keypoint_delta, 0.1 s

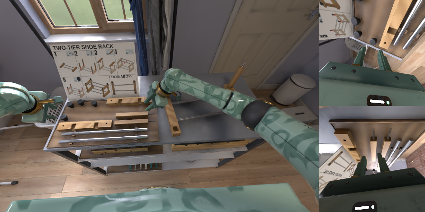R -58 499 371, -56 83 2, 22 18 -96, 32. L -468 466 308, -21 90 38, 3 39 -92, 35. Base. Camera 595, 0 81 59, 100 0 0

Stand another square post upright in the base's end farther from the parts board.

R444516500492496493480484490 L500500500 B500500500
